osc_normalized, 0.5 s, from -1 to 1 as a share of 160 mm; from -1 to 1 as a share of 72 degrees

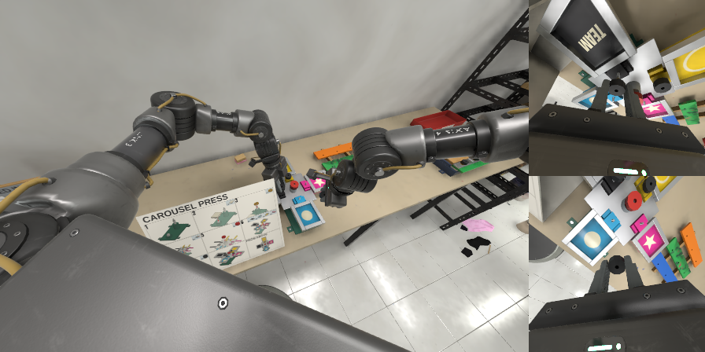R 504 -58 204, 31 14 -94, 92 19 33, 27. L 542 106 126, -5 -34 -94, 99 -17 1, 27. Base. Head 20 52. Camera 121 26 730, 58 21 -78, 34 -94 0

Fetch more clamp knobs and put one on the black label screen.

[0.000, 0.000, 0.000, 0.000, 0.000, 0.000, 1.00, 0.004, 0.001, -0.029, 0.000, 0.000, -0.007, 0.99, 0.000, 0.000, 0.000, 0.000, 0.000]
